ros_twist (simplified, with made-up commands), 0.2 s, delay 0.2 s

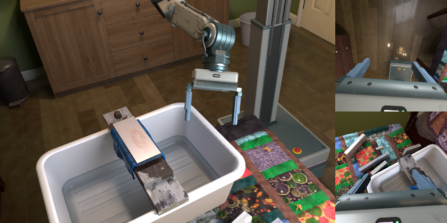R 572 -676 1057, 53 -36 -77, -36 -91 18, 110. L 724 239 1071, 0 0 -100, 0 -100 0, 110. Camera 1142 -966 1595, -75 23 -62, 36 93 -8

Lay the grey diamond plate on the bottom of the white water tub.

right_twist: {linear: {x: 0.000, y: 0.000, z: 0.000}, angular: {x: 0.00, y: 0.00, z: 0.00}}
right_gripper: {position: 0.110}
left_twist: {linear: {x: 0.000, y: 0.000, z: 0.000}, angular: {x: 0.00, y: 0.00, z: 0.00}}
left_gripper: {position: 0.110}
